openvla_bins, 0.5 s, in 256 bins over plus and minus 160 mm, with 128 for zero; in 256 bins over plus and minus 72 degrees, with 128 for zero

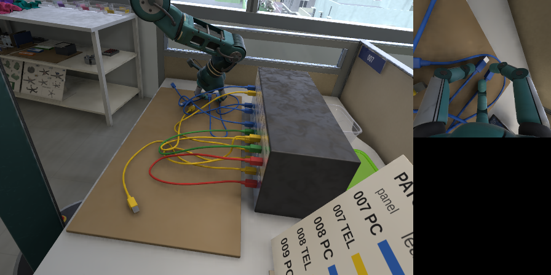R 20 -161 954, 4 31 95, 94 -34 8, 33, tips 0 -24 153, 22 12 153, -21 12 152. Base. Camera 442, 7 -82 -57

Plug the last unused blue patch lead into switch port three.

122 124 135 128 128 128 49 128 131 128 125 127 128 130 127 129 128 128 128
